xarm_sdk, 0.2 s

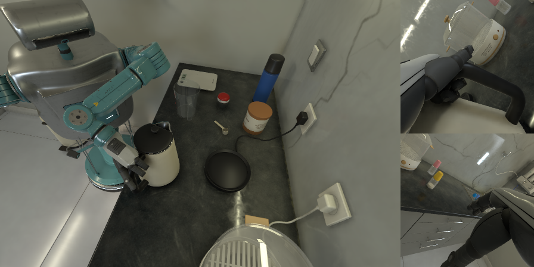R 499 -341 1108, 34 0 -94, 94 0 34, 96, tips 15 -12 123, 21 106 124, 4 106 125. L 631 41 977, 24 35 -90, -90 -27 -34, 0, tips 66 -95 79, 22 -49 77, 5 -40 71. Camera 931 -10 1498, -48 42 -77, 59 81 8
right.set_servo_cartesian([499.4, -340.7, 1108.2, 159.8, 0.0, 90.0])
right.set_gripper_position(850)
right.move_thumb(15.0, -12.0, 123.1)
right.move_index(21.2, 105.6, 124.3)
right.move_middle(4.0, 106.3, 125.3)
left.set_servo_cartesian([630.8, 41.0, 977.2, -159.1, 14.7, -67.7])
left.set_gripper_position(0)
left.move_thumb(66.3, -94.7, 79.3)
left.move_index(22.0, -49.1, 76.5)
left.move_middle(5.4, -40.3, 70.8)

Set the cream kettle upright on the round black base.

right.set_servo_cartesian([498.7, -340.7, 1108.5, 159.8, 0.0, 90.0])
left.set_servo_cartesian([629.5, 42.4, 983.4, -159.0, 17.3, -68.2])
left.move_thumb(64.7, -95.7, 80.0)
left.move_index(22.0, -48.1, 72.5)
left.move_middle(5.4, -40.3, 65.8)
